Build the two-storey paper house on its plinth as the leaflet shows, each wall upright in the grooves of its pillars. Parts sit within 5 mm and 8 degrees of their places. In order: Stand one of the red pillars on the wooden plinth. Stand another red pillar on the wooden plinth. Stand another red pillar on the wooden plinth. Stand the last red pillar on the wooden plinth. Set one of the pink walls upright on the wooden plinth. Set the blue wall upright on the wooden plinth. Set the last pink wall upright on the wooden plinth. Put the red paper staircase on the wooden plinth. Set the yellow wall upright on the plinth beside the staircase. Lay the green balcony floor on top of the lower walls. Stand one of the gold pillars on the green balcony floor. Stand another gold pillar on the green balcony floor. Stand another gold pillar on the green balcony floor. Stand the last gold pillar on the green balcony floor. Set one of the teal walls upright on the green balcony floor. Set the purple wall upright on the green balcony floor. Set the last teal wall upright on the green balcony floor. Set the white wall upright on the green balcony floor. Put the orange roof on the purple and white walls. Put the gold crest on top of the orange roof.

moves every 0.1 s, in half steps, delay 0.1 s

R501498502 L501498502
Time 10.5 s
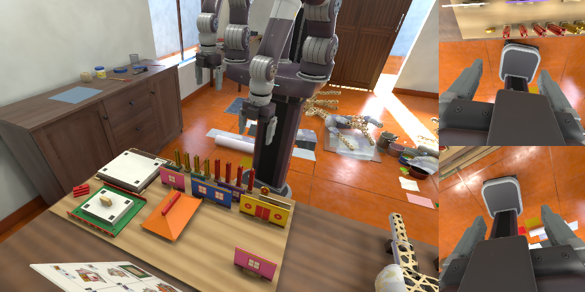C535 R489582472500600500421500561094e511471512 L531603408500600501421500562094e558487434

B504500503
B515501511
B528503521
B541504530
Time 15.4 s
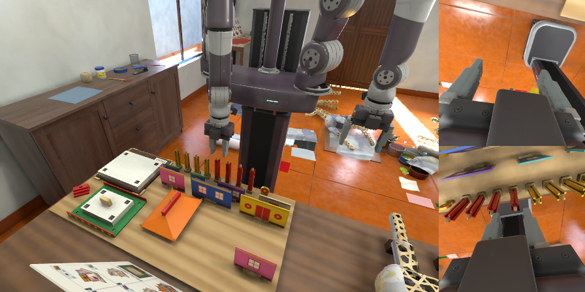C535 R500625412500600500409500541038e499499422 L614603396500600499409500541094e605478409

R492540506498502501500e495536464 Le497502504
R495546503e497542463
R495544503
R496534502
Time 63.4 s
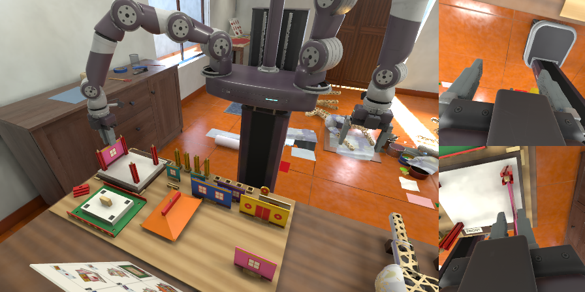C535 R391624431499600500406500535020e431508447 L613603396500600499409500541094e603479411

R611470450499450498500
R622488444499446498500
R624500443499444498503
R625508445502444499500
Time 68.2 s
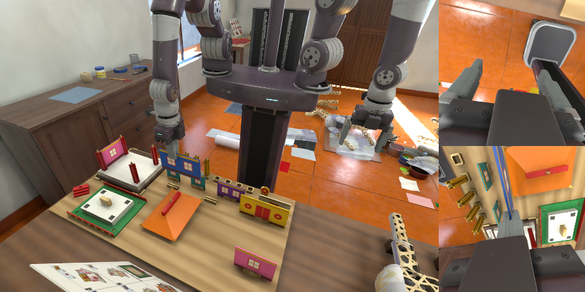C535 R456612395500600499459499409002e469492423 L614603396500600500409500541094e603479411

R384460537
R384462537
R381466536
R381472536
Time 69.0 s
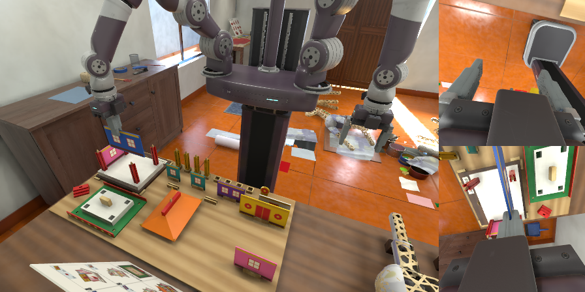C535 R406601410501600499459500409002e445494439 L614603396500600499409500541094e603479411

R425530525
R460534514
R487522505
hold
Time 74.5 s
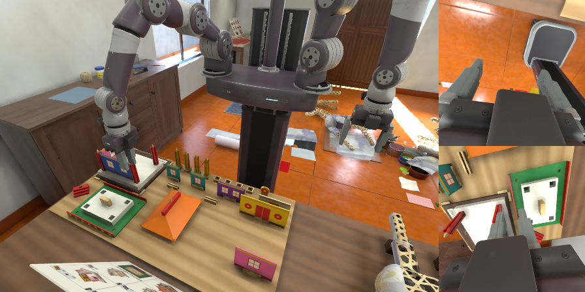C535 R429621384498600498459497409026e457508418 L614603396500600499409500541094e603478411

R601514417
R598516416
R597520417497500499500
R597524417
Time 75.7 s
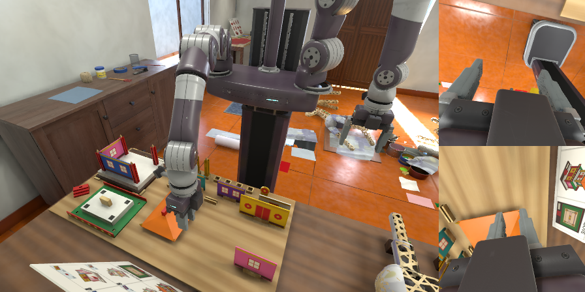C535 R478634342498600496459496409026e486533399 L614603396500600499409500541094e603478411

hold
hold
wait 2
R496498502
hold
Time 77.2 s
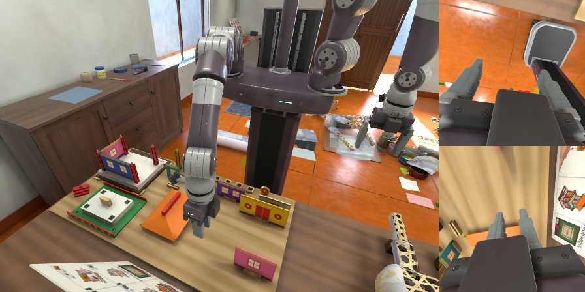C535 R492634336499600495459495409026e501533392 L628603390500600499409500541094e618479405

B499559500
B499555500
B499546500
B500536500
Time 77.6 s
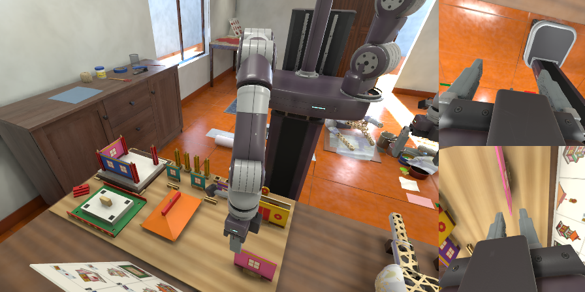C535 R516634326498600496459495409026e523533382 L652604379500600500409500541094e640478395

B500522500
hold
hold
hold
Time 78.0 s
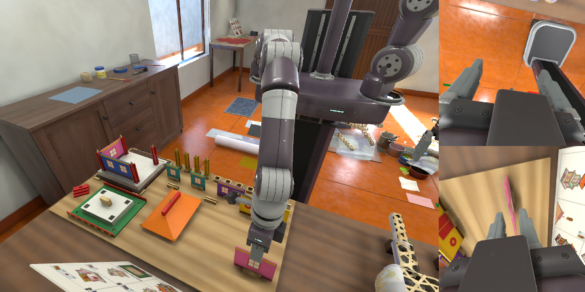C535 R525634322498600496459495409026e533533378 L661604375500600500409500541094e650478391

hold
hold
hold
hold
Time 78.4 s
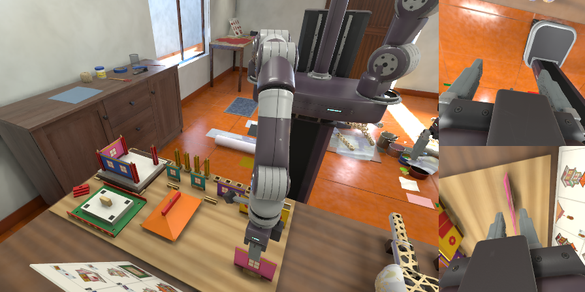C535 R525634322498600496459495409026e533533378 L661603376500600500409500541094e650479391

hold
R497516504
R497532504
R499540503
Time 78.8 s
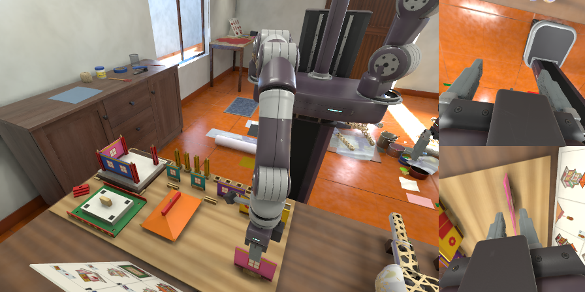C535 R524635322498600495459495409026e533534378 L660603376500600499409500541094e650478391

R498536501
R499522503
R499506503
R499500503
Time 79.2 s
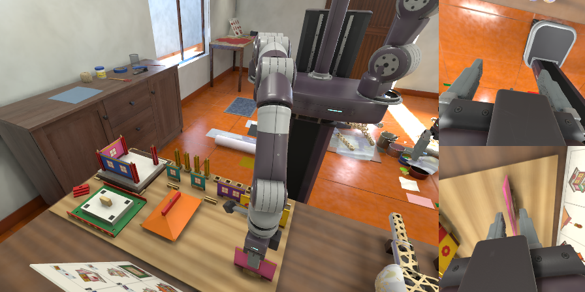C535 R524643322498600496459495409026e532541378 L661603376500600500409500541094e650478391

R499500503500502500474
hold
hold
hold
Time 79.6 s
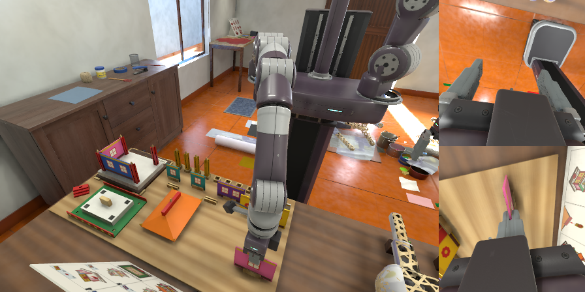C535 R524643322498600496458495409002e532542378 L661603376500600499409500541094e650478391

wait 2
R499474503
R499450507500502500500
R499426525499518498500
R499414546501538497500
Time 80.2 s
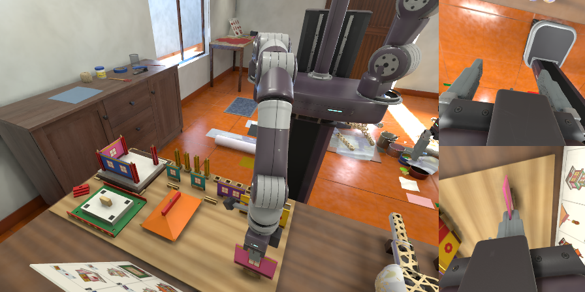C535 R524638322498600495458495409002e532536378 L661603376500600500409500541094e650478391

R497418560503552496500
R498430566503558496500
R497442569503560496500
R497446569504562498500
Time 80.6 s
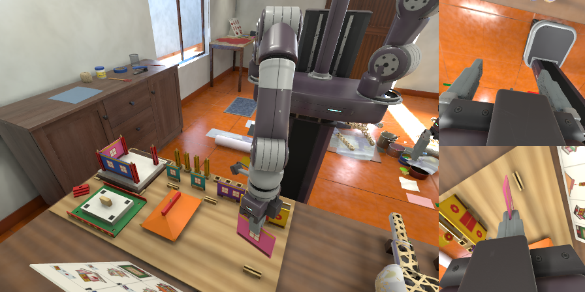C535 R524622333499600495430496429002e532514383 L661603376500600500409500541094e650479391

R498450571504562498500
R498454571503560496500
R498458571503562496500
R497462569503562496500
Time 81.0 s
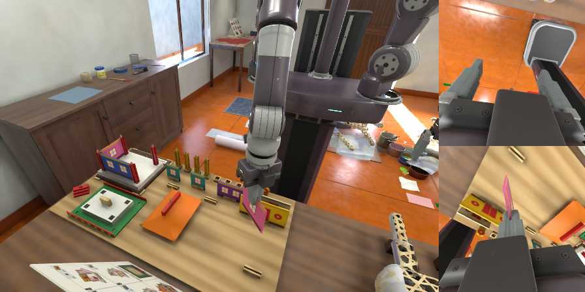C535 R523612347499600496406498466002e532499392 L661603376500600500409500541094e650479391

R497466569504562498500
R497472569504562498500
R498480566502558499500
R498490562502554499500
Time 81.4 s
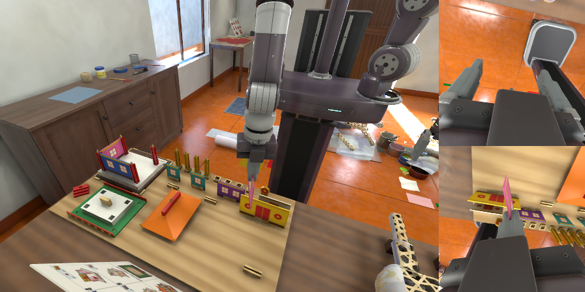C535 R523605361499600498401499510002e531489400 L661603376500600500409500541094e650479391

R498504548502542499500
R498516530502526499500
R498514514502512499500
hold
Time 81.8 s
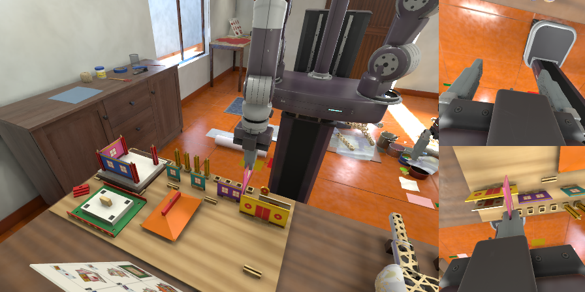C535 R523605371499600499408500540002e530487403 L661603376500600499409500541094e650479391

hold
hold
hold
B500495500
B500487500
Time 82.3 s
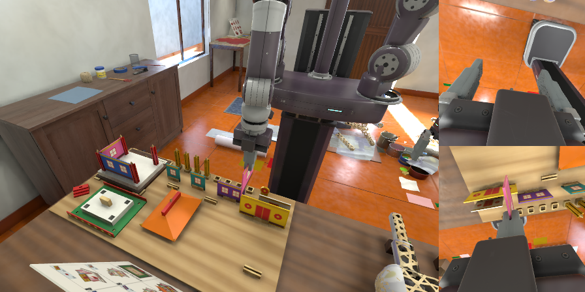C535 R522606371499600499409500541002e530487403 L661603376500600499409500541094e649479391

B500477500
B500467500
B500458500
B499451500
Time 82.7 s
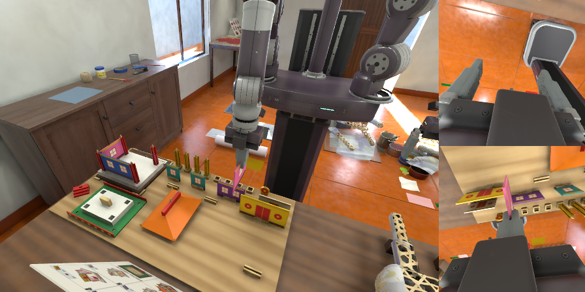C535 R515606374499600499409500541002e522487407 L653604379500600500409500541094e641478395

B499444500
B500438500
B500435500
B500432500
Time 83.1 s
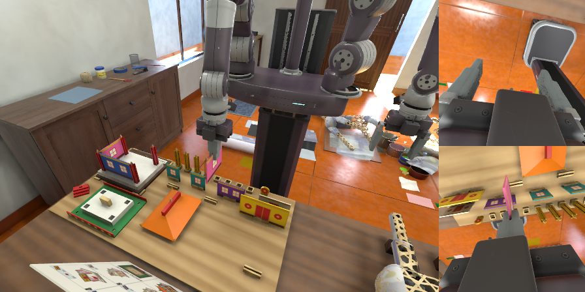C535 R490606386499600499409500541002e494487419 L628603391500600499409500541094e614478407

B499430499
B499429499
B499430500
B500434500
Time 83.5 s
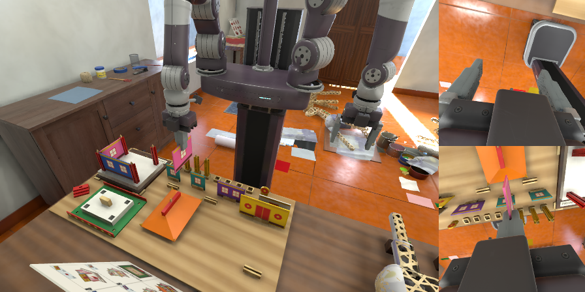C535 R463606398500600499409500541002e468487432 L601603403500600499409500542094e587479420

B500437500
B500442500
R503498501 B500449500
B500457500
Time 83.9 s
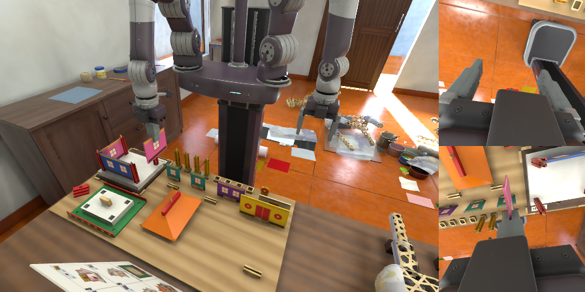C535 R442606408500600499409500541002e450487440 L580603413500600499409500541094e569479428

B500465500
B499474500
B499483500
hold
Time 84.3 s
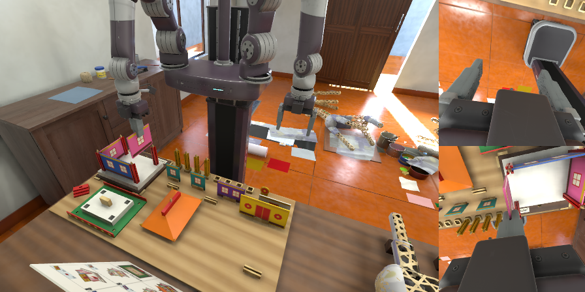C535 R427606415500600499409500541002e436487447 L565603419500600499409501542094e555479434

hold
hold
hold
hold
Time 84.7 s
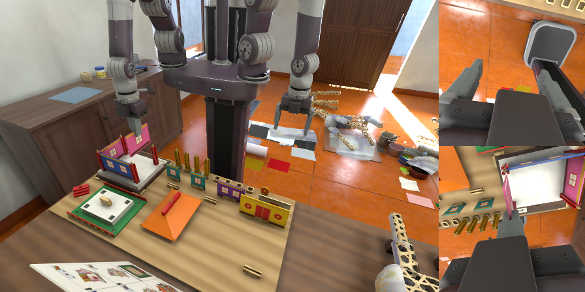C535 R427606415499600499409500541002e434487447 L565603420500600500409500542094e554479435

hold
hold
hold
hold
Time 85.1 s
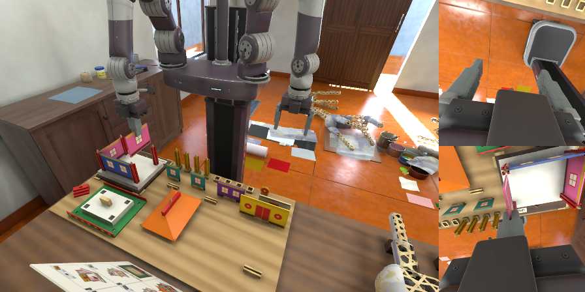C535 R426606415500600499409500541002e434487447 L564603420500600499409500542094e554479435

R501500502
R503504501
R503508501
R501510502
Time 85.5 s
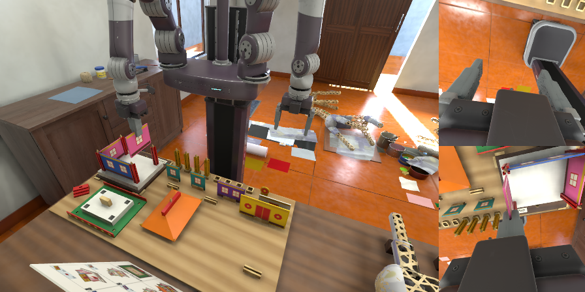C535 R427607415499600499409500541002e434488447 L564603420500600499409500542094e554479435

R499510503
R499510503
R499510503
R499510503
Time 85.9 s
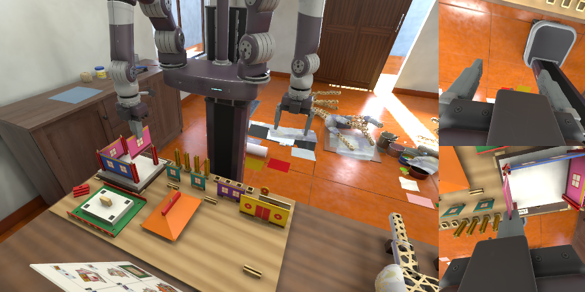C535 R427609415500600499409500541002e434489446 L564603420500600499409500542094e554479435

R498508501
R498508501
R501510502
R501510502
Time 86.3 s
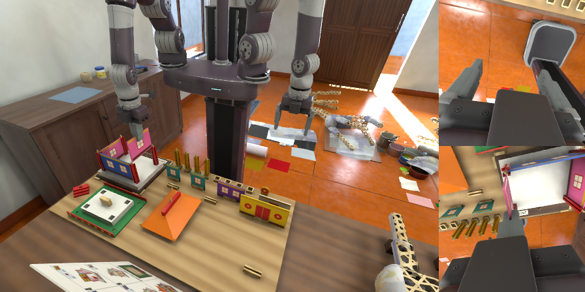C535 R427611415500600499409500541002e434491444 L564603420500600499409500542094e554479435

R499506503
R499502503
hold
hold
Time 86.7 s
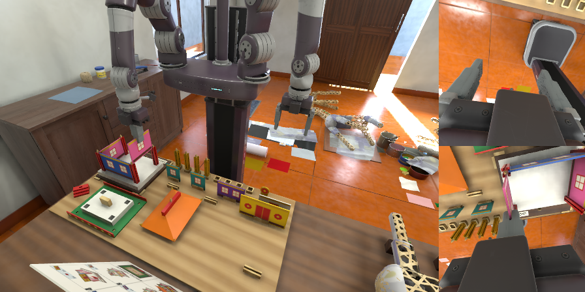C535 R427613415500600499409500541002e434492443 L564603420500600499409500542094e554479435

hold
R499522503
R501544502
R501558502
R500562500
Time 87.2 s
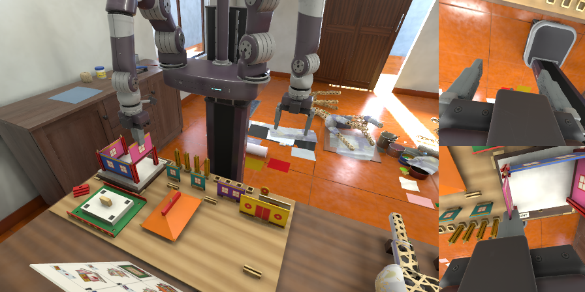C535 R427618415500600500409500541002e433496441 L564603420500600499409500542094e554479435

R499562503
R499558503
R499542503
R499524503
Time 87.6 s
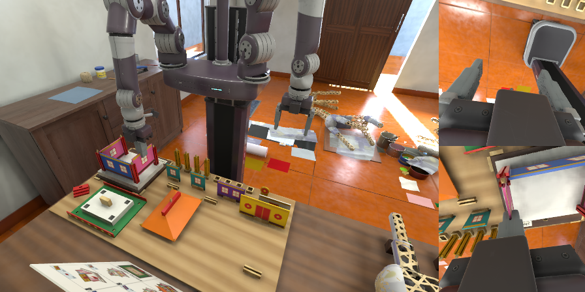C535 R427631415500600500409500541002e432507435 L564603420500600499409500542094e554478435

R499510503
R501502502500500500518
hold
hold
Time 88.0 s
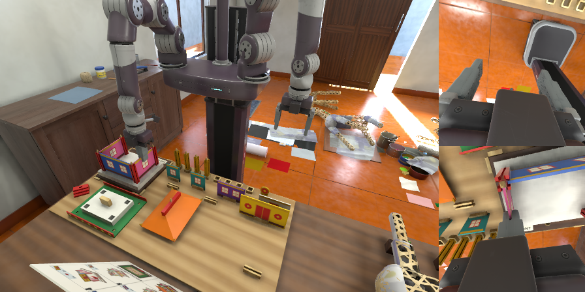C535 R427635415500600500409500541010e431510434 L564603420500600499409500542094e554479435

hold
hold
hold
R499472503
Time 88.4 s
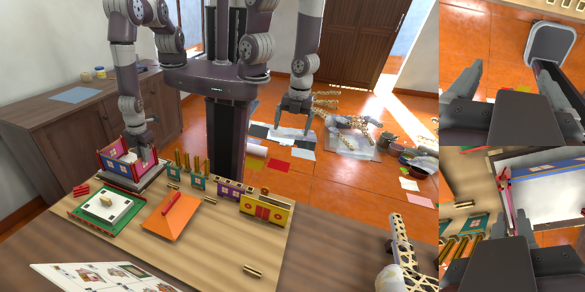C535 R427635415500600500409500541020e431510433 L564603420500600499409500542094e554479435

R496446500500504500500
R479432495500524500500
R459436490500546500500
R445452485500558500500
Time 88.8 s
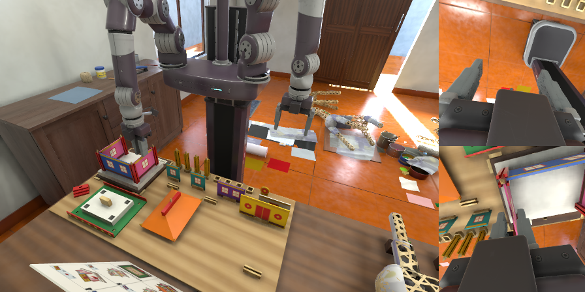C535 R426626414499600499412500547020e431503437 L564603420500600499409500542094e554479435

R440472484500564500500
R439486482500566500500
R440494484500566500517
R440498484500566500500
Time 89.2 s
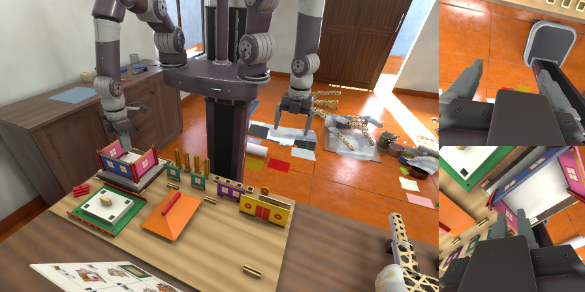C535 R413619411500600499442500581020e425499441 L564603420500600499409500542094e554479435

R440502484500566500530
R440506484500564500500
R442508483498564501514
R442512483499564503500
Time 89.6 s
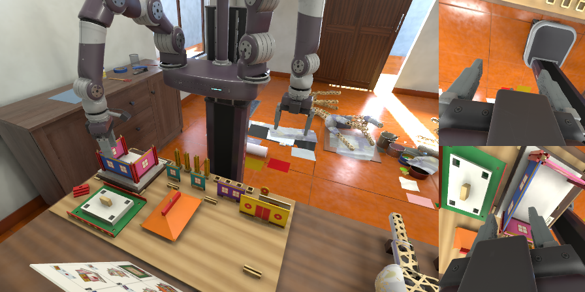C535 R401619406501600500487500599054e417504440 L564603420500600499409500542094e554479435

R442514483499564503500
R440516484500564500500
R440520484498566501500
R440524484498566501500
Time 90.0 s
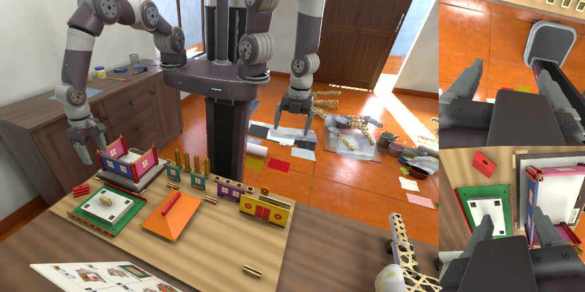C535 R388623402500600500534500594068e410511440 L564603420500600499409500542094e554478435

R442530483499564503500
R442536483499564503500
R443546482498562501500
R452572484498554501500
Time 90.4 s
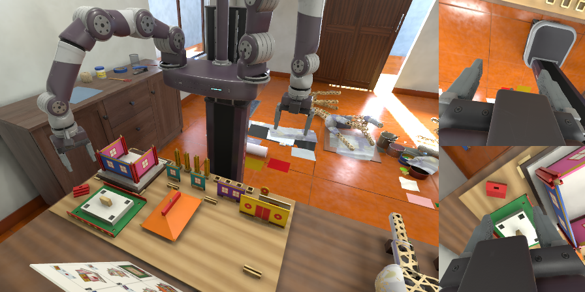C535 R375629398500600500574500567068e403522439 L564603420500600499409500542094e554478435

R462592488499542503500
R479586495499524503500
R495564498
R501534502
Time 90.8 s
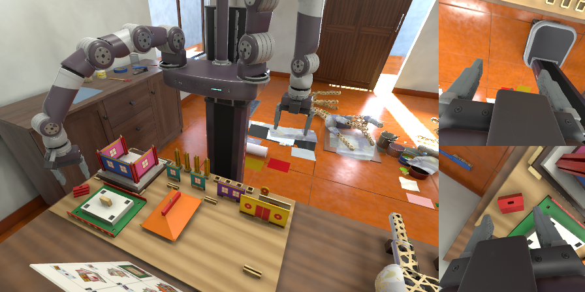C535 R367646396501600501591499540068e399544438 L564603420500600499409500542094e554478435

hold
hold
hold
hold
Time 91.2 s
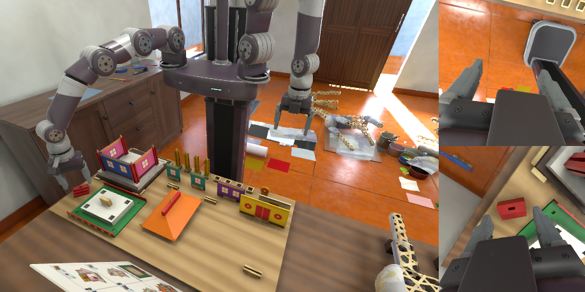C535 R367650396500600500591500540068e399548438 L564603420500600499409500541094e554478435

hold
R500516500500498500500
R500532500
R501540502
R501534502
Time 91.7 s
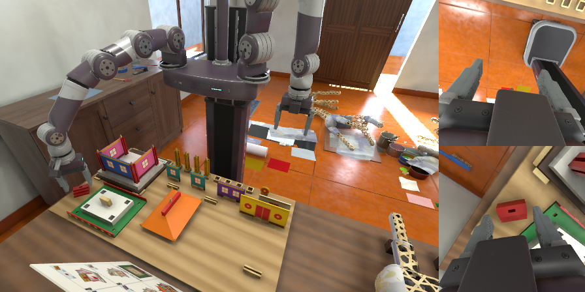C535 R367655396500600500591500541068e400555439 L564603420500600499409500542094e554478435

R501522502
R501508502
hold
hold
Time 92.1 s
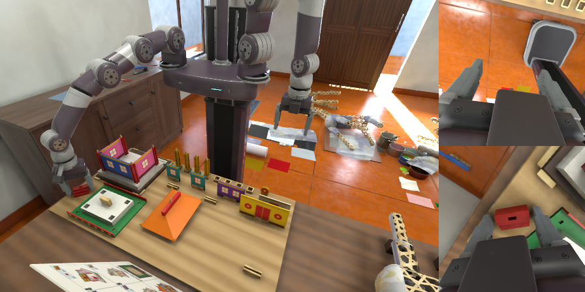C535 R367659396500600500591500541068e400559439 L564603420500600499409500542094e554478435

hold
R500498500500500500480
hold
R501498502
